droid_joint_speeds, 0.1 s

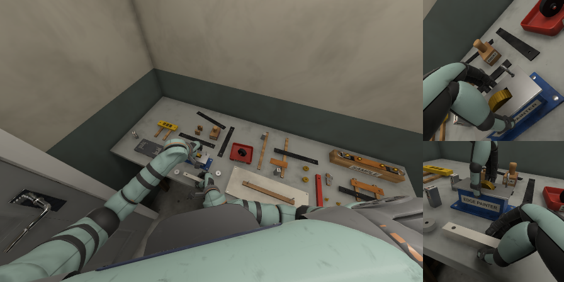R joints 7 21 -67 111 -11 -87 151, 312 -6 17, 37 53 -77, 82 -57 1, 22, tips 13 21 104, 18 56 106, 4 57 105. L joints 27 14 -45 99 38 -82 48, 418 -17 58, 1 -4 -100, -83 55 -2, 52, tips 12 -7 104, 18 -71 105, 3 -72 105. Torso joints 372. Base. Head -12 53. Camera 75 -15 644, 57 -12 -81, -20 -98 0

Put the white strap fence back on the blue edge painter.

[0.01, 0.00, 0.00, -0.01, 0.01, 0.01, 0.00, 0.81, 0.001, 0.020, 0.000, 0.000, -0.023, -0.005, 0.000, -0.021, 0.000, 0.01, 0.00, 0.00, -0.02, 0.00, 0.02, -0.01, 0.33, -0.001, 0.009, 0.000, 0.001, -0.010, 0.000, 0.000, -0.009, 0.001, 0.000, 0.000, 0.000, 0.00, 0.00, 0.00]
